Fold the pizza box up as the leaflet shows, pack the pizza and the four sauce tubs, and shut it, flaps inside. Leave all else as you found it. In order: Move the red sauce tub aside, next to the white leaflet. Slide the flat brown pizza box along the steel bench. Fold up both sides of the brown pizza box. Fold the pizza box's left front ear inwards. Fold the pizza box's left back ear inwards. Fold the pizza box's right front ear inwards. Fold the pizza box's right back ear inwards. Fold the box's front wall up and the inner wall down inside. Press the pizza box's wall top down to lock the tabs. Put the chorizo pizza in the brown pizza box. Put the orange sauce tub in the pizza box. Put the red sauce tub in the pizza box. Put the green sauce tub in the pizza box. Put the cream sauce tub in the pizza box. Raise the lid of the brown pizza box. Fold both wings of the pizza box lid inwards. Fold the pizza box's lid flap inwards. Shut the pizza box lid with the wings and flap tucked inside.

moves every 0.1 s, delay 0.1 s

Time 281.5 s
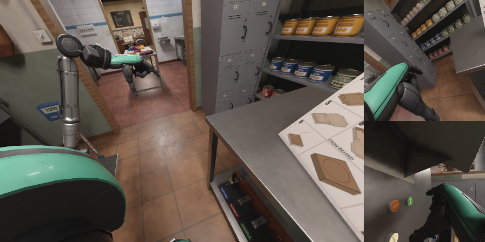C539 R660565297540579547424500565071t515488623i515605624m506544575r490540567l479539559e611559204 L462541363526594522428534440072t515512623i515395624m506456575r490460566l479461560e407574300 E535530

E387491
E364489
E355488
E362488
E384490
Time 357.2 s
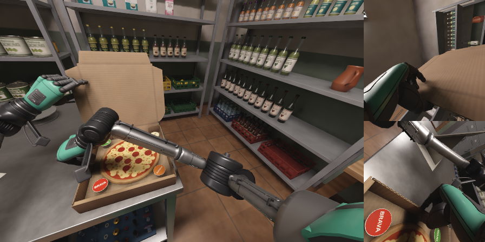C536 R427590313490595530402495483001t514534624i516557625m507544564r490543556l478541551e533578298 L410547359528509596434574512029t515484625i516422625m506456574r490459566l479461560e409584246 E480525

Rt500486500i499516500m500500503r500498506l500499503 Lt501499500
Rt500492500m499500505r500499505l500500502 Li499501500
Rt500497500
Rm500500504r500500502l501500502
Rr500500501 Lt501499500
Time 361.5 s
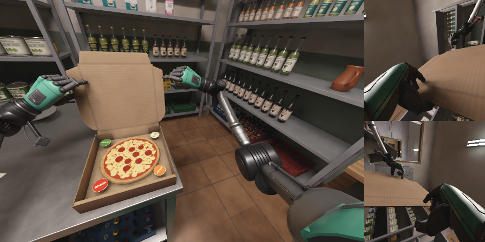C536 R488543386414519547453437438030t515516624i515578625m507543574r490540566l478539559e559573304 L410547359528509596434574512030t515484624i515423625m506456574r490459566l479461560e409584246 E480525

R473501492
R476500492
R481501493500501499500 L501499499500500501500t501499500
R488502494502503493500 L502500499497499508500
R494503493504505486500e516498501 L504500499493498516500
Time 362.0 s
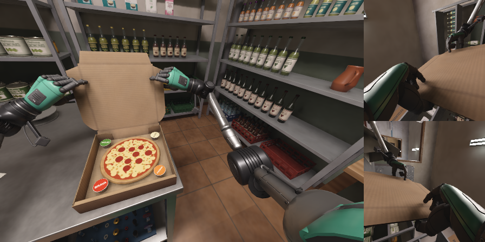C536 R476544383414520548452437439030t515516624i515578625m507543574r490540566l478539559e554575303 L410547359528509596434574512029t515484624i515423625m506456574r490459566l479461560e409584246 E480525

R497503493506507482500 L505500498490498520500
R498504493506507481500 L506501498489498521500
R497504493505507481500t501503500 L505501498489498521500i501501501
R497505494505507481500t501505500i501496500 L505501499490497521500
R496505494505508481500t501513499i501488499m500500498r500500498l501500499 L506501498490497520500t500492499i501507500m500500499r500500499l500500499
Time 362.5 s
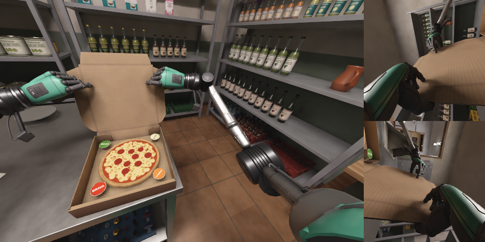C536 R474546380428538558431459441033t515513624i515579625m507543574r490540566l478539559e562573304 L412549359519531593414551501032t515486624i515421625m506456574r490459566l479461560e401577243 E480525

R496504493505509481500t501521497i502480497m500500497r500500497l501500497 L508500498490497520500t500484498i501513498m500500497r500500497l500500498
R496504492505511481500t502528495i503474494m500500497 L508499498490496520500t501478497i502518497l501500497
R496504492505513482500t501524496i503480495m500500497r500500497l501500497 L509499498490494520500t500480497i501513497m500500497r500500497
R494503491504515484500t501513498i501495499m500500497r500500497 L511499497491489518500t500486499i501505499m500500497r500500497l501499497
R492501490504517487500t500503500i499508503m500500497l501501498 L513499497493485516500t499491499i500498500m500500497
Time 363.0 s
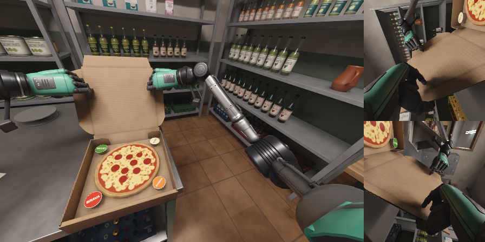C536 R474549378453551572413488452011t516524623i517558621m507543570r490540562l479539556e567567306 L413550358499549587402518489025t517485624i516433624m507456571r490460563l479461557e394568243 E480525

R491500489504518488500t500499501i499512504m500500497r500500497l500500498 L514499497494482514500t498493500i500494502m500500497r500500497l500500498
R490500489504518489500t500498501i499512503m500500497l500500498 L516499498495481513500t497495500i499492502m500500497l500500498
R487500489504518489500t500499500i499511502m500501498r500501498l500501499 L519499499496480512500i499491502r499499498l500499499
R483501489504517490500t500501500i499510502l500501500 L523499501497481511500t498496500m500500501r499499500l500499500
R481501490503512494500t500502500i499509501m500500502r499501501l500501501 L525498503499487507500i500493501m500500503r500499502l500500502
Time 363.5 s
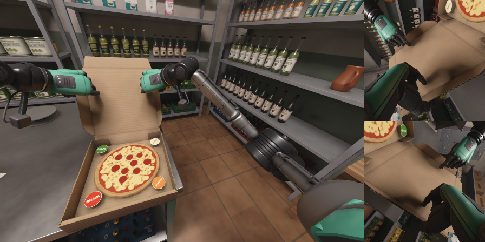C536 R472550375486552584403509478024t515515624i516566624m507543566r490540559l479540553e565563308 L417551356463553576408492461029t517487625i516431625m507456566r490459559l479460553e392562243 E480525

R481500491i499507501m500500503r499500502l500500502 L523498505500494504500i500494500m500500503r500500503
R492500495t501504500m500500504r500500503l500499503 L512498502500498502500t499495499m500500503l500501502
R502499498500501499500i499507501r500500503 L501497498500498501500t498492499r500500502l500500502
R505499499m500500503l501499502 L498497496t499485499i500503500
Rt501508500i500502500 Lt500477497i501514498m500500499r500500499l501500500
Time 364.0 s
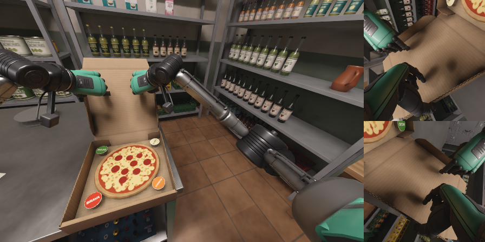C536 R468550372497551586402515488034t514509624i515573625m507544569r490541562l478540556e560561309 L422551357450551570415485450036t517492624i516424625m507456570r490459562l478460556e394561247 E480525

R500500500t501512500i501497500m500500499 Lt501469494i502522495m500500497r500500497l501499498
Rt501516499i501493499m500500497r500500497l500501498 Lt499497500i499493501m500500504r500501503l500501503
Rt501520498i501491499 Lm500500502r500502503l500501503
Rt500506500i499507501m500500505r500500502l500500502 Lt498505501m500500502
Rr500501504l500500502 Lm500500502r500500502l500500501
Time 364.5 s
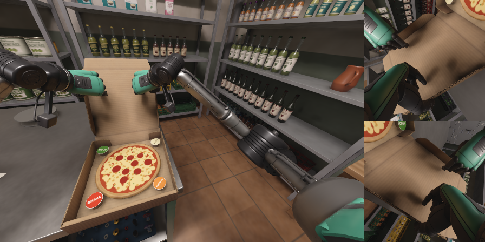C536 R469550373498550586402515489026t515515625i516568624m507544568r490541560l479540555e560561309 L421551356449551570415485449030t516487625i515427625m507457572r490460564l479461558e394561247 E480525

Ri499509501l500500502 Lt497494500
Rt500504499i499505500r500500502l500500502 Lt497492499
R499500499t500505499i499505500 L502499501t497490499
R497503504t501506499i499506500r500499501 L501501506t497489499
R495505511t501507499r500499501 L499504512t498489499
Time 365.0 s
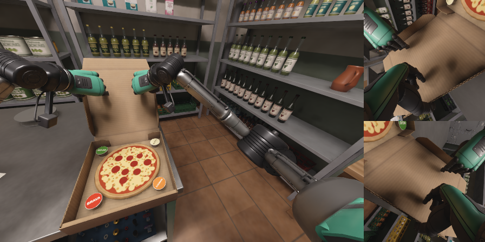C536 R468550373498551586402515489032t514512624i515575625m507544574r490541565l478540559e560561309 L421551356449551570415485449035t516490625i515423626m507457574r490460566l478461559e394561247 E480525

R493507515t501508500i499506501l501499501 L498505516t498488499
R493507516 L498506517
R493507516t501509500 L499505517t499488499
R493505516t502510499i499505500 L499503517500501500500t499488498
R492504517 L499501517t499487498
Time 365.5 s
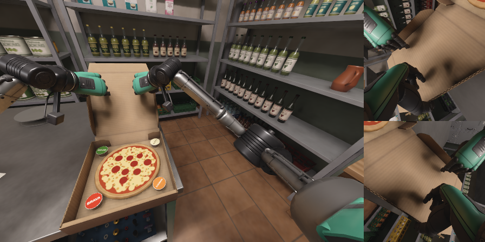C536 R467553380498551586402515489032t514513625i515577626m507544574r490540566l479539560e557561310 L419555363449551569416485449032t515487625i515423626m507457574r490460566l478461559e397561250 E480525

R491503517t502510499 L498501518
R491503517 L498500518
R491501517t501510499 L498499518
R491500516t501511499 L499498517t498488499
R491500515 L499497516
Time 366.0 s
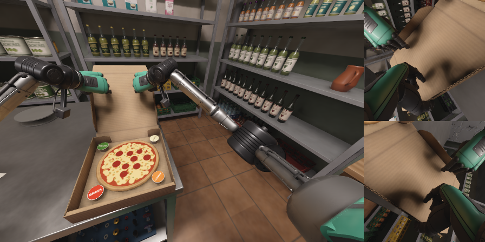C536 R464555388498551586402516489032t515514625i515579625m507544574r490540566l479539560e552559310 L415556372449551569415485449030t515485624i515423626m507457574r490460566l478461559e401559255 E480525

R492500514i500503500 L499497515
R492499513t501511498 L500497514
R496496503i500502500 L504495504
R500493490 L508491492t498489498
R503491481t500511499 L511489483
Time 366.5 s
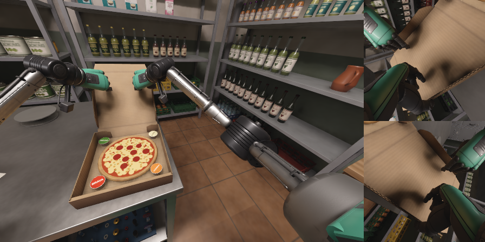C536 R461554395499551586402516489031t516515624i515579625m507544574r490540566l479539560e547556311 L413556378449551569415485449029t515484625i515423626m507457574r490460566l478461559e404556259 E480525

R503491478i500501500 L511488481
R504492479 L511490481
R503493479 L510491481t499489498
R504493479i501500501 L510492481e491500491
R503493479t501512499i501499501 L510492482t500489498e491499491
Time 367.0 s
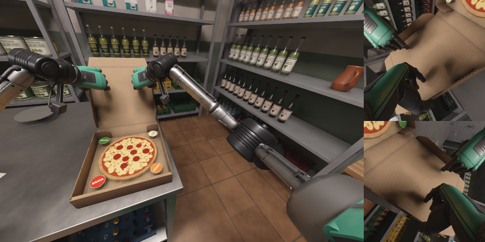C536 R464550386499550586402515489031t514515624i515580625m507544574r490540566l479539560e552558311 L416552370449551570415485449029t514484624i515423626m507457574r490460566l478461559e400558254 E480525

R502495485i500498500 L509494487
Lt500489498
hold
hold
Rt502512498 L503498501500500498500t501496500i500505500
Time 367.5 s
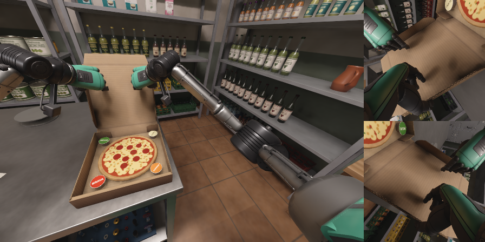C536 R465549381499550586402515490030t514516625i515578626m507544574r490540566l479539560e555558310 L417550365449551569415485449029t514484624i515423626m507457574r490460566l478461559e397558252 E480525

L501498501500500497500t501498500
R497500497 L499498502500500496500t501499500i500506500
R496500497 L498499502499500496500t500498500i500506500
L497499502499499496500t500498500i500506500
Rt502509499 L498499502500499497500t500498500i500506500
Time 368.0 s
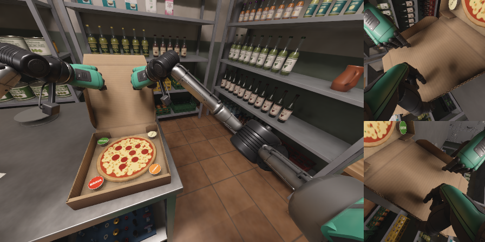C536 R465549381499550586402515490028t515518624i515578625m507544574r490540566l479539560e554558310 L416550365450553569415488448031t515489624i515429626m507457574r490460566l478461559e397557252 E480525

L500499501500500498500i500506500
Rt501507499 Lt499498500i500506500
R498499498t500505499 L502499500i501506500
Lt500498500i501506500
Rt499504500 Li501506500
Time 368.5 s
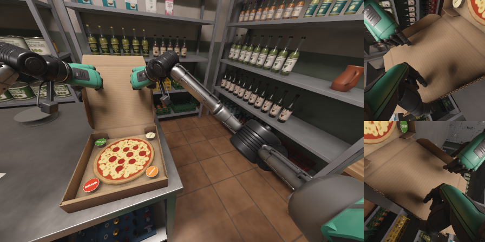C536 R465549381499551586402515489026t516520624i515578625m507544574r490540566l479539560e554558310 L415550366451555568416490447030t515492624i515439626m507457574r490460566l478461559e397557252 E480525

Rt499504500 Lt499498500i500506500
Rt499504500 Li500506500
Rt499504499 Lt499496500
Rt499504499 Lt500485499i502511495m500500499r500499499l501500499
Lt501470496i504522488m500500497r500500497l501500497
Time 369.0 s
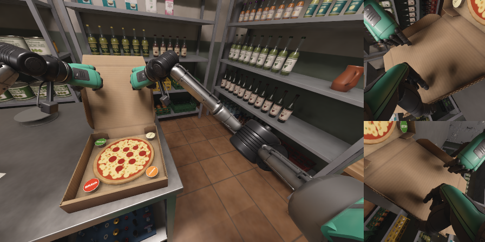C536 R465549381499551586402515489028t516518624i515578625m507544574r490540566l479539560e554558310 L415550366451555568416490447028t515494624i516447626m507457574r490460566l478461559e397557252 E480525

Rt499504500 Lt503457490i507530479
Lt503460489i505522483m500500497r500500497l501500497
R498498498500500500500 Lt503464487i503515490m500500497r500500497l501500498
Lt504464487i504517490m500500497r500500497l500500498
Rt498509499 Lt504464486i504518488m500500497r500500497l500500498
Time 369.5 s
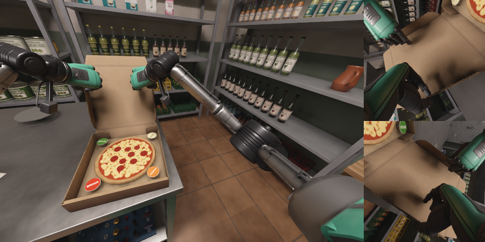C536 R465549381499551586402515490033t516513625i515578625m507544574r490540566l479539560e554558310 L414550366451555568416490447000t515477624i520468615m507456570r491460562l479461556e397557252 E480525

Rt497510499 Lt504463485i504518485m500500497r500500497l500500498
Lm500500497l500499498
Rt497511499 Lm500500497r499499498
Rt498511498
Rt498511498 Lm500499498l500499499
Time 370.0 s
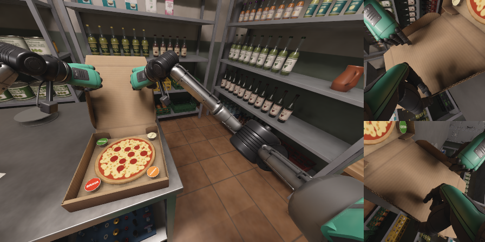C536 R465549381499551586402515490032t515514625i515578625m507544574r490540566l479539560e554558310 L415550366451555568416490447001t515478624i520469617m507456565r490460558l479460553e397557252 E480525

Lr500499499
R498498498t498509499i500499500
R500498499t499502500i500495500 L501499500500505498500
R502498500t499501500 L497499499500512495500r500499499l500499499
R504499501t499501500i500494500 L493499498501518493500
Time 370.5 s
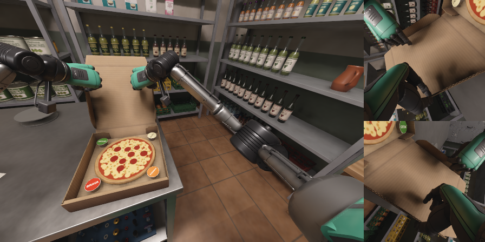C536 R465549381499551586402515490030t516514625i515575626m507544574r490540566l479539560e554558310 L414550366454556569414491450001t515478624i520469617m507455563r490459557l478459552e397557252 E480525

R505499502t499501500i500497500 L491499497501520492500
R506499502t500513499i501490498m500500499r500500499l500501499 L490499497501520492500t505463485i505519484r500498499
R507499503t501528494i503477493m500500497r500500497l500500497 L489500498500519492500
R507500503t503541487i505466485 L489500499500519492500
R506500502t503535487i504473487m500500497r500500497l501500497 L490500499501519492500
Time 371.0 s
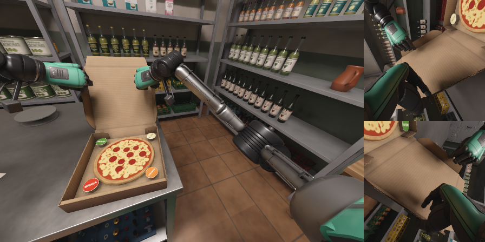C536 R468549383499550586402515490006t516528623i517555621m507544572r490540564l479539558e556559310 L410550365486559579402504480001t515478624i520469617m507455563r490457555l478458551e396558251 E480525

R506495491t502524491i502487495m500500497r500500497l501501497 L494499499501515494500
R508487475499502501500t498488504i496526509m499500503r500500502l500500502 L498499499501508497500
R502477470496507507500t498486504i495530508r500500502
R490470476492515515500t498484503i495532505m500500502
R478469489489522521500t499492501i499506500m500500501r500500502l500500502
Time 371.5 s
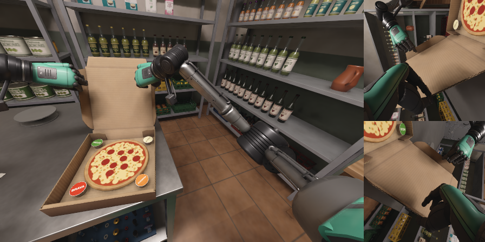C536 R470543375500553585401509495019t515523625i515572626m506544574r490540564l479539558e559559310 L409550365504559581401511496001t515478624i520469617m507455563r490457555l478458551e398555254 E480525

R472472500487525524500t500500499i501494499
R469474507487526525500t500504499i501491499
R469475510486526526500t500505499e460478500
R468474511486527527500i500497500e462471498
R469474512487527527500e460470495
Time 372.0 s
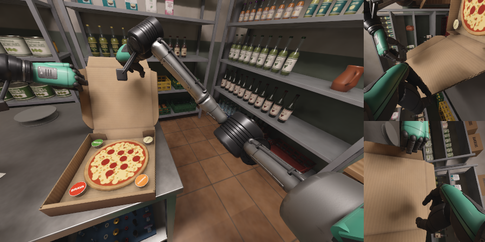C536 R457531375506573568412472538018t515523624i515570625m506544574r490540566l479539560e541553311 L409550365504559581401511496001t515478624i520468617m507455563r490457555l478458551e399555254 E480525

R469474512487527527500
R469476512487527527500e458463487
R470476511487526526500e464454484 Lt505463486i505520483
R473478510488524524500e468448480
R478481509490521520500e469451474
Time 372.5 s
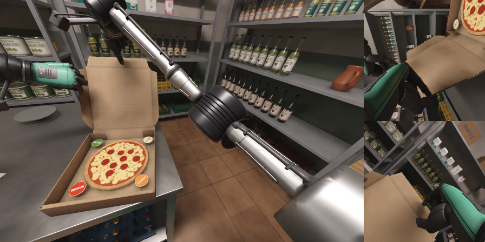C536 R441520380495588548457455578017t515524624i515569626m506544574r490540566l479539560e521535306 L409550365504559581401511496001t515478624i520468617m507455563r490457555l478458551e399555254 E480525

R488487506495513513500e479469480 Le499498500
Re492490492
hold
R502502500500500500500
R500501500
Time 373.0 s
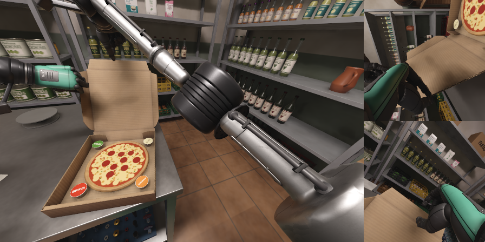C536 R436517383488590543476455586017t515524624i515569626m506544574r490540566l479539560e512523299 L409551365504559581401511496001t515478624i520469617m507455563r490457555l478458551e398556255 E480525

hold
hold
R501499500 B500501500
R502499500 Li505521482 B500502499
R501499500500499500500 L501499500 B500504497
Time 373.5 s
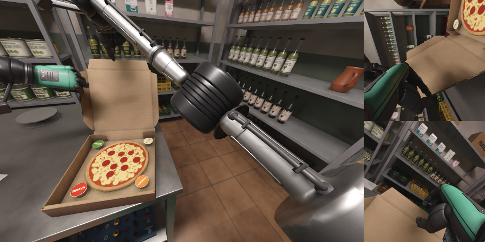C536 R436517383488590543476456586017t515524624i515569626m506544574r490540566l479539560e512523299 L409551365504559581401511496001t515478624i520468617m507455563r490457555l478458551e398556255 E480525

R501500500 L501499500500499500500 B499506496
R501500501 L502499500 B499508495
R501500500500499500500 L502499499500499501500 B499509495
R502499500 L503499499500499501500 B499510494
R502500501500498500500 L503499500500498501500 B499511493
